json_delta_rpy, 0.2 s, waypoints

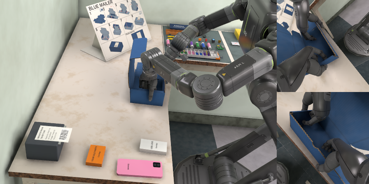R 410 -59 841, -9 -2 -100, 94 34 -9, 64, tips 15 8 124, 21 86 126, 4 88 125, -12 86 122, -28 88 109. L 449 101 856, -1 31 -95, -2 95 31, 0, tips 17 -37 122, 29 -55 123, 6 -47 65, -10 -43 56, -22 -41 51. Base. Camera 495 1343 1694, 0 -84 -55, -99 -6 9

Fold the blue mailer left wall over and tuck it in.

{"right": {"position": {"x": -5.3, "y": -5.5, "z": -18.0}, "rotation": {"roll": -2.1, "pitch": 3.0, "yaw": -0.4}, "grip": 0.70, "thumb": {"thumb_x": -0.2, "thumb_y": -0.7, "thumb_z": 0.0}, "index": {"index_x": -2.0, "index_y": 2.0, "index_z": 0.0}, "middle": {"middle_x": 0.0, "middle_y": 4.1, "middle_z": 0.3}, "ring": {"ring_x": 0.1, "ring_y": -0.3, "ring_z": 0.0}, "little": {"little_x": 0.1, "little_y": 0.0, "little_z": 0.0}}, "left": {"position": {"x": -2.8, "y": 2.5, "z": -1.9}, "rotation": {"roll": 0.2, "pitch": 0.5, "yaw": -0.5}, "thumb": {"thumb_x": 1.2, "thumb_y": -22.6, "thumb_z": -10.2}, "index": {"index_x": -9.0, "index_y": 15.8, "index_z": -8.0}, "middle": {"middle_x": 0.0, "middle_y": 0.9, "middle_z": -0.8}, "ring": {"ring_x": -0.1, "ring_y": 0.0, "ring_z": 0.1}, "little": {"little_x": 0.7, "little_y": 0.7, "little_z": 0.7}}, "base": {"forward": 0.0, "left": -0.1, "turn_left": 0.0}}
